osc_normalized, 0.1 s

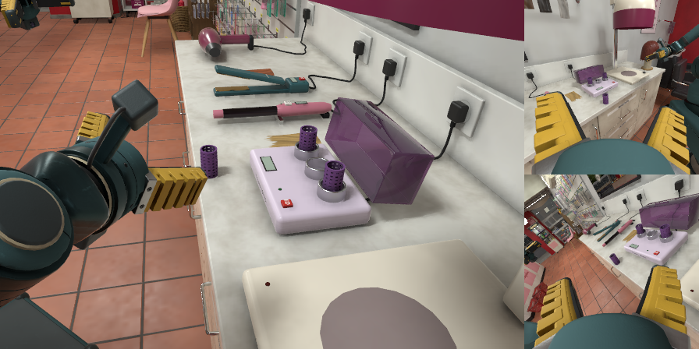R 221 -423 1095, 91 33 -24, 23 -90 -37, 79. L 460 97 1142, 2 -100 -7, -98 -1 -18, 87. Camera -20 -707 1304, 72 43 -54, 53 -85 3

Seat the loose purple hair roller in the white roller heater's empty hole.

[0.130, 0.045, -0.043, -0.051, 0.095, 0.003, -0.60, 0.000, 0.000, 0.000, 0.000, 0.000, 0.000, -1.00]
